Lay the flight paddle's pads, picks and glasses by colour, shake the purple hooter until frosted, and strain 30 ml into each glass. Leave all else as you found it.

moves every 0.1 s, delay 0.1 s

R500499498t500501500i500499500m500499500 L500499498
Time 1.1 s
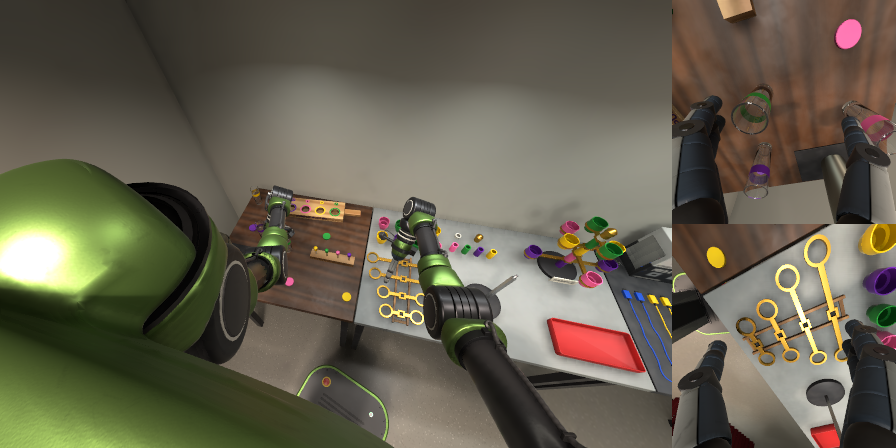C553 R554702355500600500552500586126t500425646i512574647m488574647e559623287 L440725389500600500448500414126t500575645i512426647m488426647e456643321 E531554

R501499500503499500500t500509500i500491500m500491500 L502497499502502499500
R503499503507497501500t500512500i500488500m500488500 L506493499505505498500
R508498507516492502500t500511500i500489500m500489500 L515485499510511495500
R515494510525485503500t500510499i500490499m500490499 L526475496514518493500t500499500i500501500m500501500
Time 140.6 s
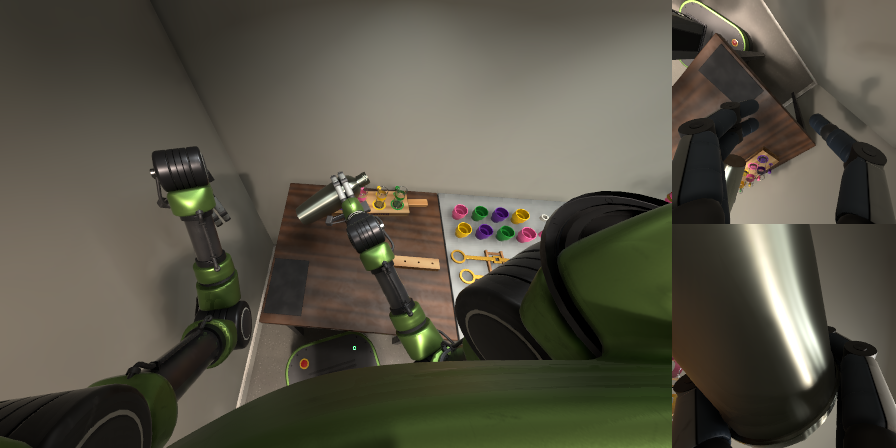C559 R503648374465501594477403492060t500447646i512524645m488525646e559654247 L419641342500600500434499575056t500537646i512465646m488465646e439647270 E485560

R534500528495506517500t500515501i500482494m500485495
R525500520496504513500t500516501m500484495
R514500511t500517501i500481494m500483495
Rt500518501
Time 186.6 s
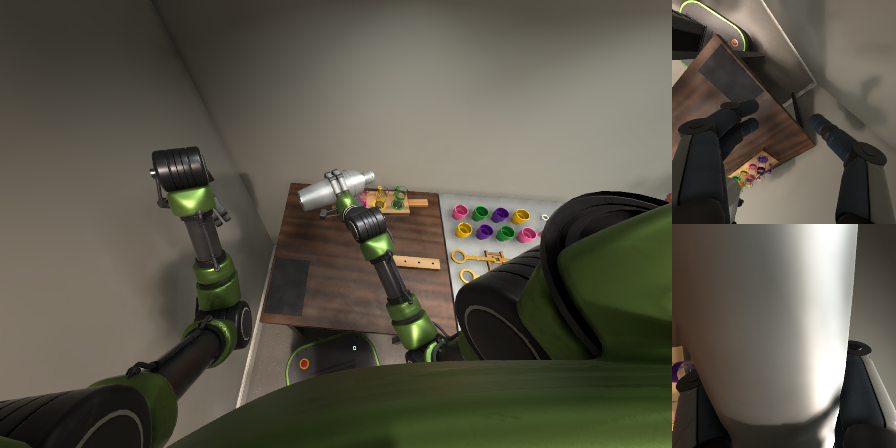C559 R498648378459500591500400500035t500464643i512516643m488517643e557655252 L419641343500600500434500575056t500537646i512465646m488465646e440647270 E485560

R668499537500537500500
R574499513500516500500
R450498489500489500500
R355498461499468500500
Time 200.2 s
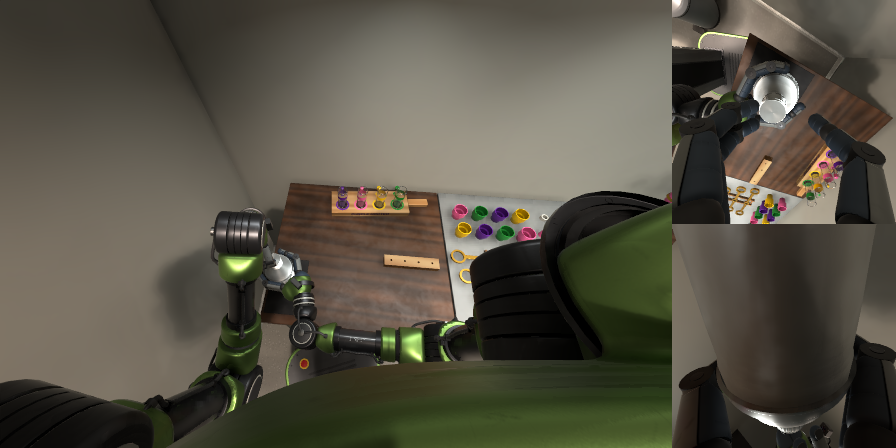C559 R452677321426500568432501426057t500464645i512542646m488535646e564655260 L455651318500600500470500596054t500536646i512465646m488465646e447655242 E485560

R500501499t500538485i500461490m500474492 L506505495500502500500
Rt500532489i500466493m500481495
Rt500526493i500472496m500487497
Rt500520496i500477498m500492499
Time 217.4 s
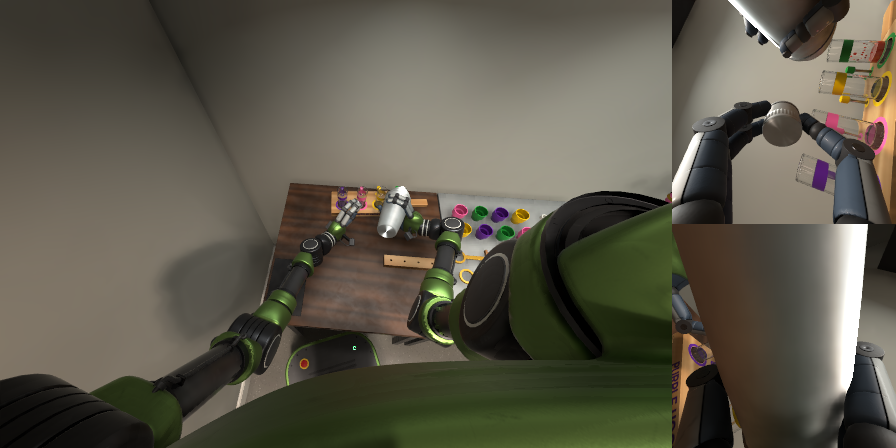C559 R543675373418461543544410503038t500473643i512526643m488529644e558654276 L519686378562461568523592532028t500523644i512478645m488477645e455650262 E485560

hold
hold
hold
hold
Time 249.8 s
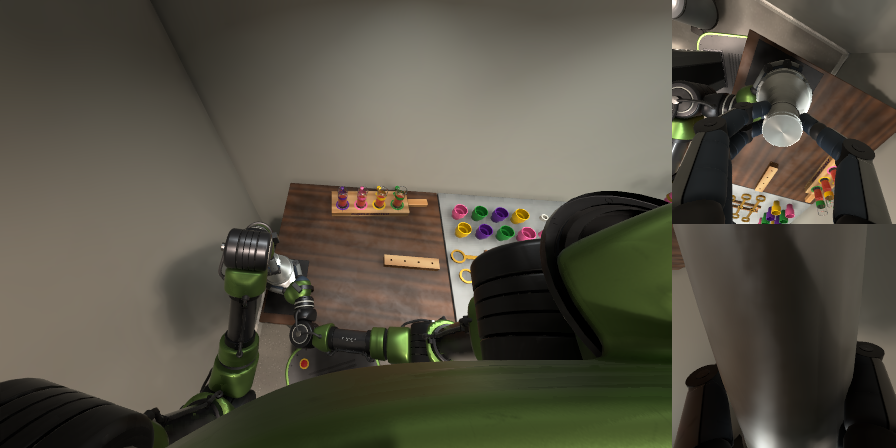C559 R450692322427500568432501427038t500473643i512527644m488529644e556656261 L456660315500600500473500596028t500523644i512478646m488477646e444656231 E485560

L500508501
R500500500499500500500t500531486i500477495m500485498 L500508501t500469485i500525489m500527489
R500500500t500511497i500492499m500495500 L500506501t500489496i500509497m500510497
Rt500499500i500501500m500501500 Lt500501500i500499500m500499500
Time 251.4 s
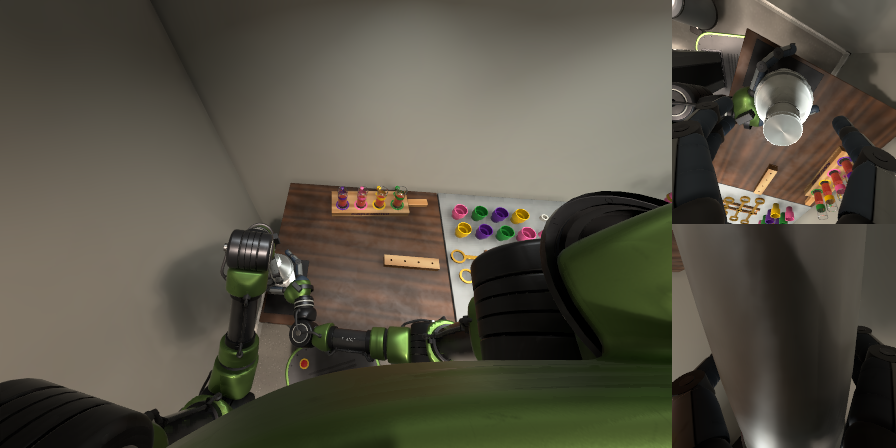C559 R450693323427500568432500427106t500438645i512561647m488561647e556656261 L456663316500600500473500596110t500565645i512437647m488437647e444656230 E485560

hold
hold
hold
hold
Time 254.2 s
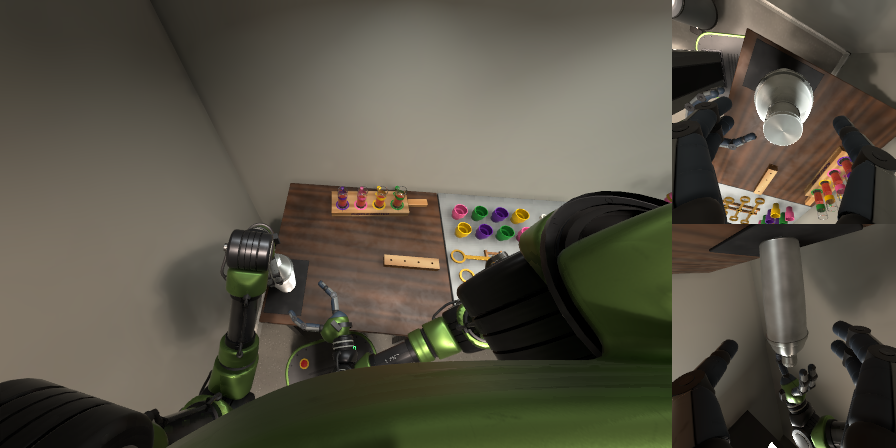C559 R480691296427500568432500427105t500439645i512560647m488561647e579651273 L456663316500600500473500596112t500565646i512436647m488436647e444656230 E485560

hold
hold
R500501499
hold
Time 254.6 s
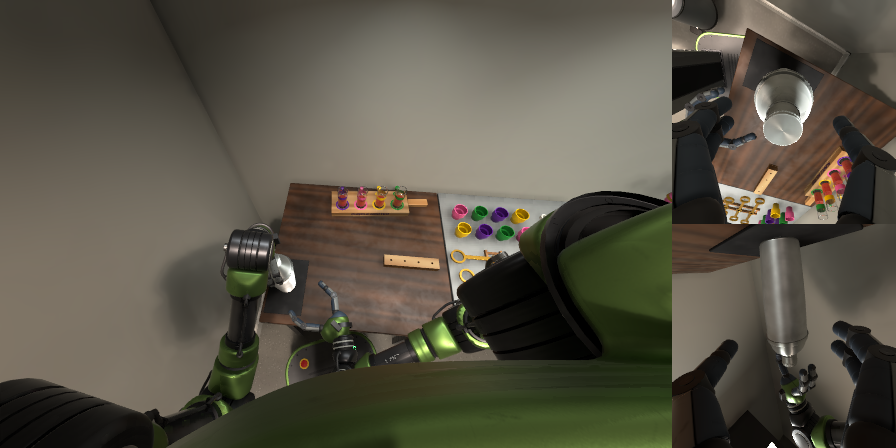C559 R479691296427500568432500427105t500439645i512560647m488561647e579651273 L456663316500600500473500596112t500565646i512436647m488436647e444656230 E485560

hold
hold
L500508499
L501517499
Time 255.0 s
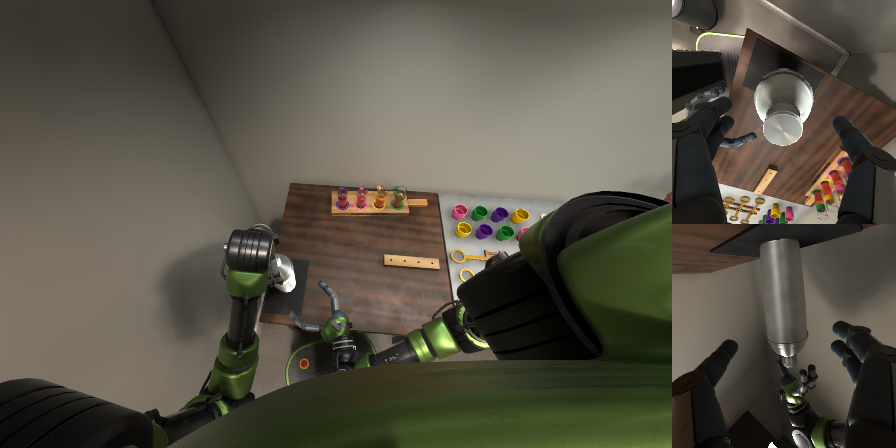C559 R480692296427500568432500427105t500439645i512560647m488561647e579651273 L456663316500600500473500596112t500565646i512436647m488436647e444656230 E485560

L501529499
L502538499
L502540499
L502537499
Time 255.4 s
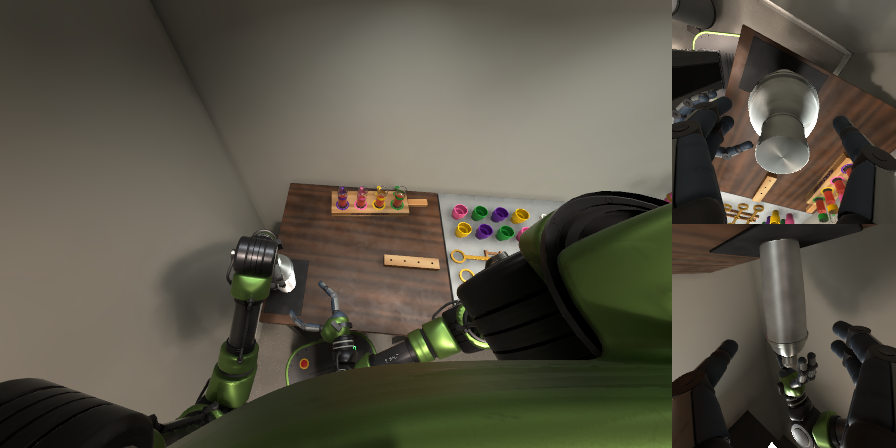C559 R480692296427500568432500427105t500439645i512560647m488561647e579651273 L456673316500600499473501596112t500565646i512436647m488436647e443655225 E485560

L501529499
L501523499
L500518499
L500516499
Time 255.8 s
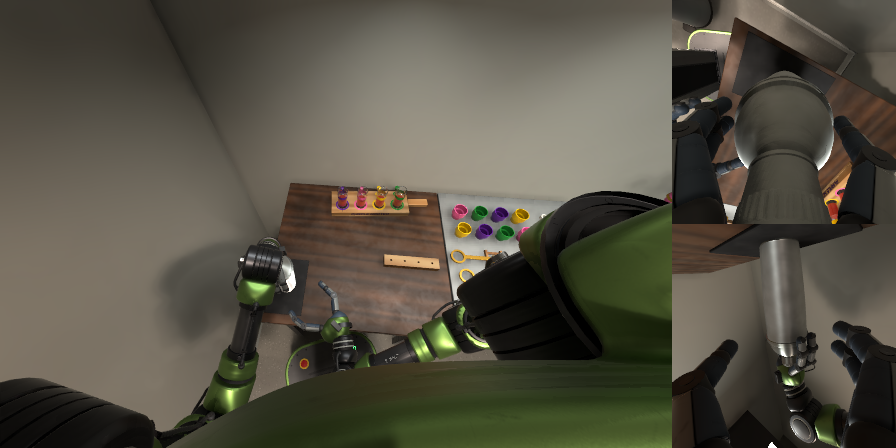C559 R480692296427500568432500427105t500439645i512560647m488561647e579651273 L457682317500600500473500596112t500565646i512436647m488436647e442655221 E485560

L500519498
L500522498
L499522497
L499522497
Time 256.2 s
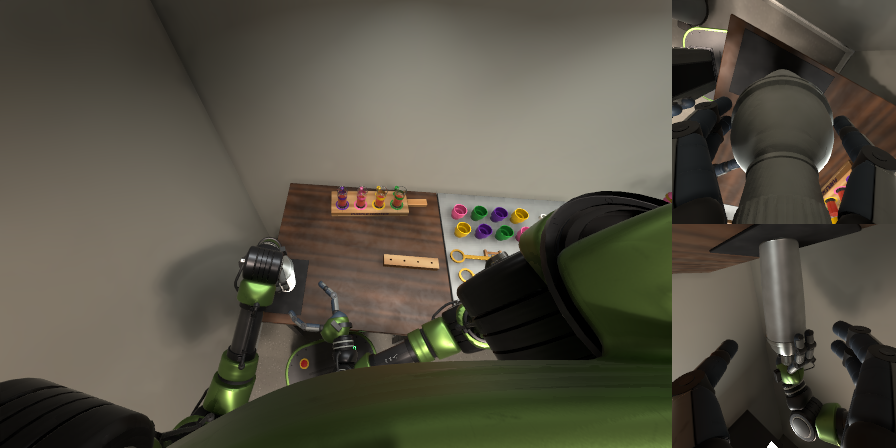C559 R479692296427500568432500427105t500439645i512560647m488561647e578651274 L457683318501600502473498596112t500565646i512436647m488436647e441655221 E485560

R499500502
hold
hold
L499515497
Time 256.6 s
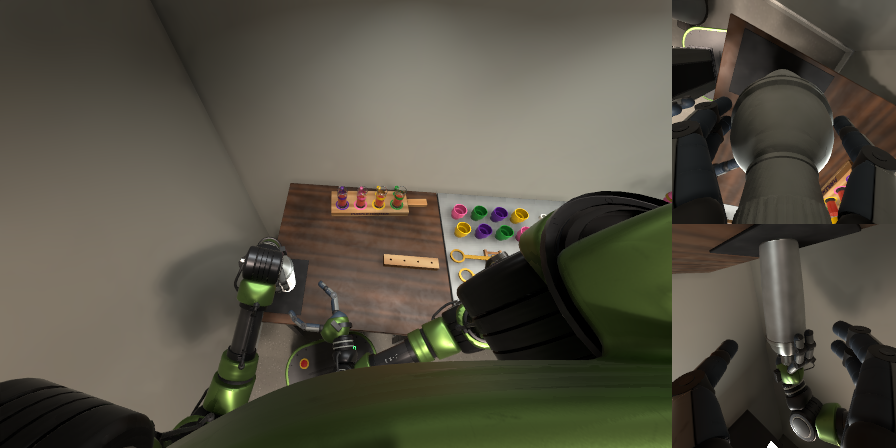C559 R479692296427500568432500427105t500439645i512560647m488561647e578651274 L457683318501600502473498596112t500565646i512436647m488436647e441655221 E485560

L499508497
L499498497
L499486498
L499468498
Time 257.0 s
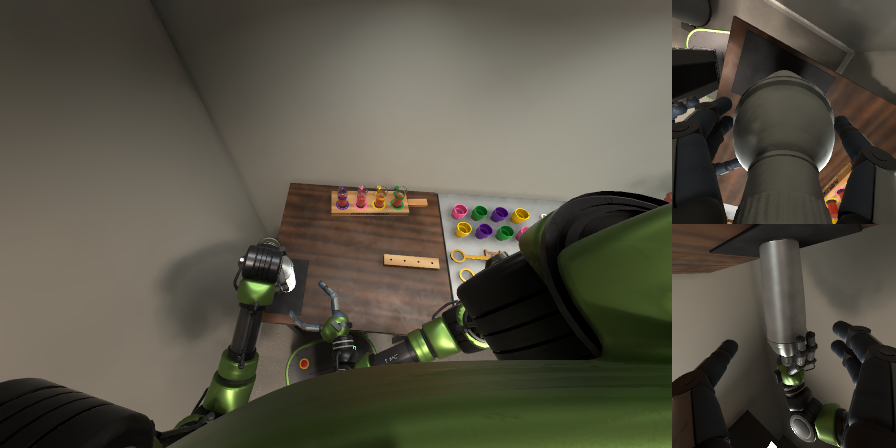C559 R479692296427500568432500427105t500439645i512560647m488561647e579651273 L457682316501600500473500596112t500565646i512436647m488436647e442655221 E485560

L500449499
L500436499
L501430499
L500429499
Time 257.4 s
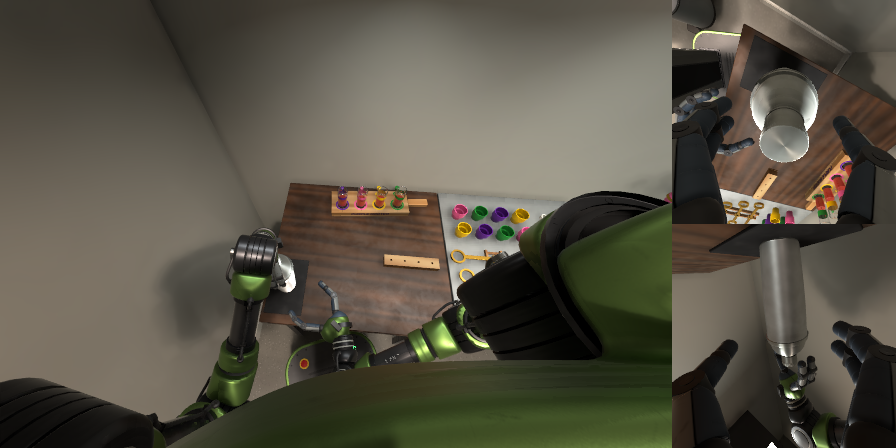C559 R480692296427500568432500427105t500439645i512560647m488561647e579651273 L457666316500600500473500596112t500565646i512436647m488436647e443656226 E485560

L500432499
L500444499
L500459499
L500476498
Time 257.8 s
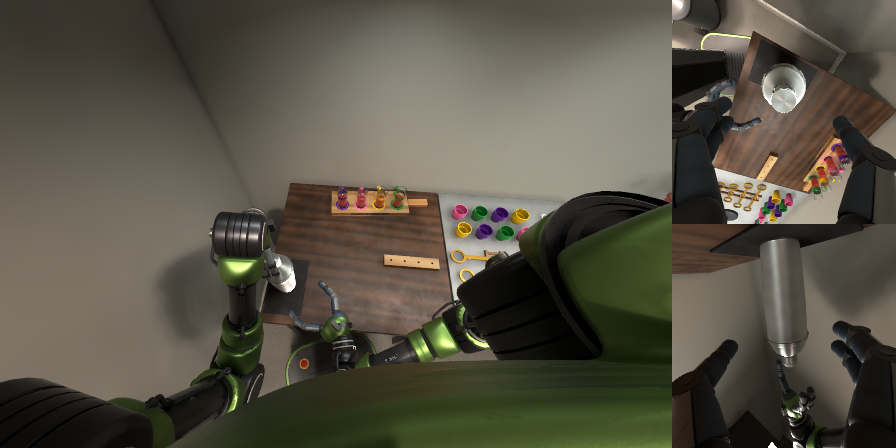C559 R479692296427500568432500427105t500439645i512560647m488561647e579651273 L457645316500600500473500596112t500565646i512436647m488436647e447655243 E485560

hold
hold
hold
hold
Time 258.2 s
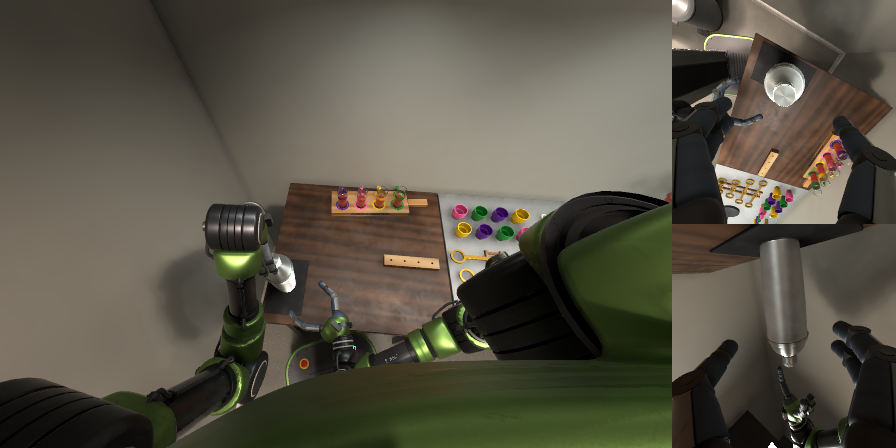C559 R479692296427500568432500427105t500439645i512560647m488561647e579651273 L457641316500600500473500596112t500565646i512436647m488436647e449654249 E485560

hold
hold
hold
hold
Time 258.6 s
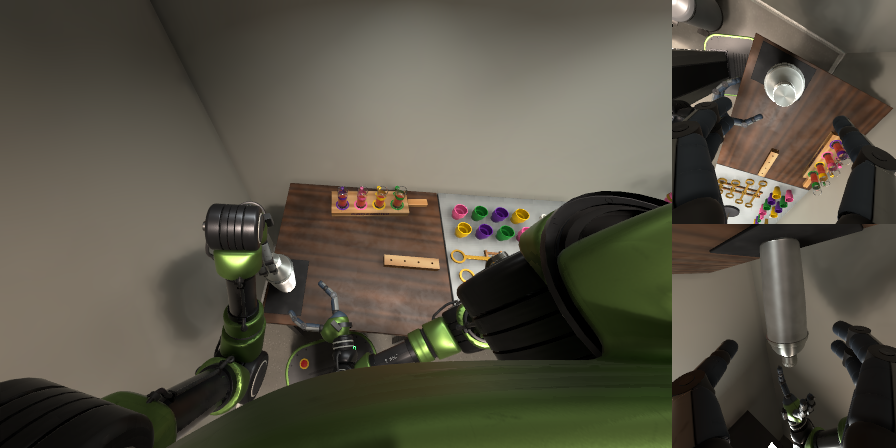C559 R479692296427500568432500427105t500439645i512560647m488561647e579651273 L457641316500600500473500596112t500565646i512436647m488436647e449654249 E485560

hold
hold
hold
hold
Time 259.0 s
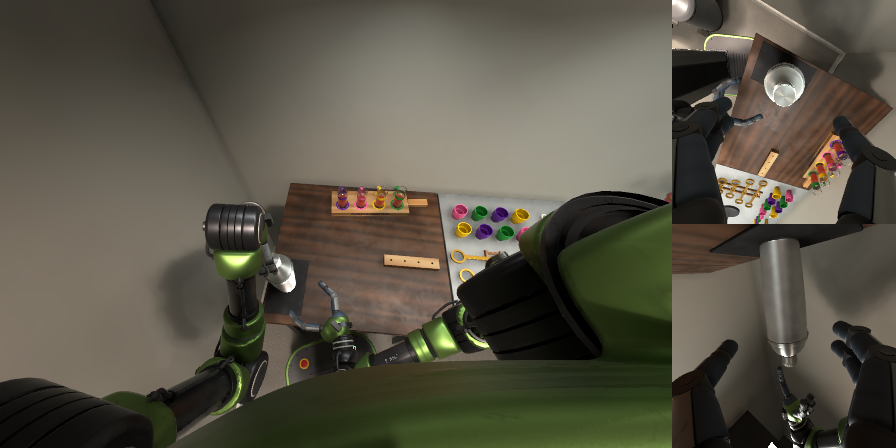C559 R479692296427500568432500427105t500439645i512560647m488561647e579651273 L457641316500600500473500596112t500565646i512436647m488436647e449654249 E485560

L500499499
hold
hold
hold
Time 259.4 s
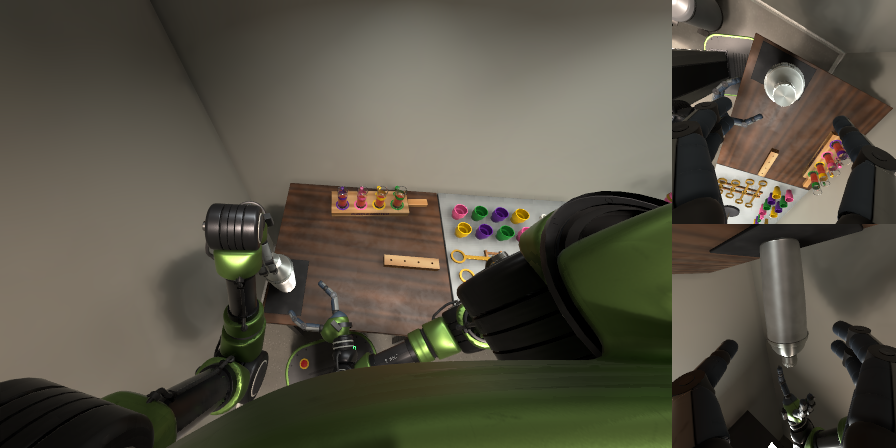C559 R479692296427500568432500427105t500439645i512560647m488561647e579651273 L457641316500600500473500596112t500565646i512436647m488436647e449654249 E485560

done
